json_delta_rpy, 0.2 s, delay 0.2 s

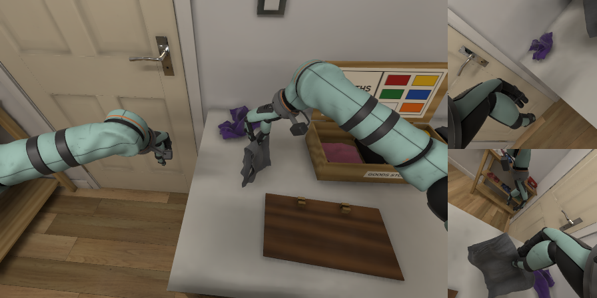R 547 -33 188, 0 0 -100, 38 92 0, 0, tips 13 30 105, 19 40 105, 7 41 105. L 527 212 122, -1 0 -100, -100 2 1, 23, tips 13 -22 105, 18 -57 106, 4 -57 106. Base. Head 5 38. Camera 159 8 564, 68 7 -73, 9 -100 -1

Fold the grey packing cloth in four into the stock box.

{"right": {"position": {"x": -2.3, "y": -13.9, "z": 4.1}, "rotation": {"roll": 0.0, "pitch": 0.2, "yaw": -6.3}}, "left": {"position": {"x": -0.1, "y": -0.4, "z": 0.1}}}
